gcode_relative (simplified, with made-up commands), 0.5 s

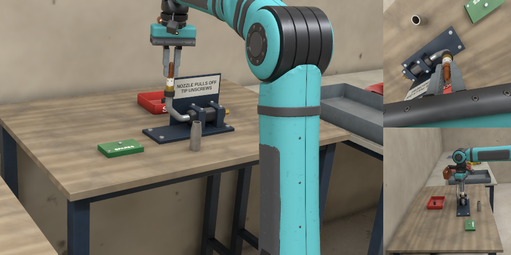R 723 -187 1022, 0 0 -100, 42 91 0, 14. Camera -413 630 1392, 73 -58 -35, -60 -80 7

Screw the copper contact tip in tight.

G91 G1 X0.4 Y-0.5 Z-0.1 A0.1 B0.1 C-59.8 S0.0
